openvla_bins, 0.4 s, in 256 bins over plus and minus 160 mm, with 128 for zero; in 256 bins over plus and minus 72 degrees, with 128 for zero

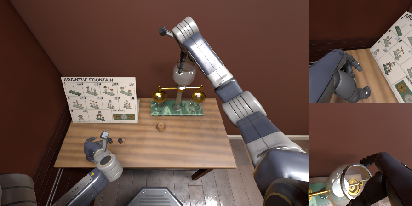R 151 -186 686, 0 59 81, 58 -66 48, 96, tips 15 -11 123, 24 104 125, 6 105 125, -10 40 66, -21 39 59. L -262 172 690, 1 -15 99, 100 0 -1, 26, tips 15 -18 124, 15 -75 126, 6 -44 74, -10 -40 66, -22 -39 60. Base. Head 0 54. Camera 834, 0 -59 -81

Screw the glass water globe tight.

128 128 128 128 78 60 255 128 128 128 128 128 128 128 128 128 128 128 128 128 128 128 128 128 128 128 128 128 68 128 128 128 128 128 128 128 128 128 128 128 128 128 128 128 128 128 128 128 128
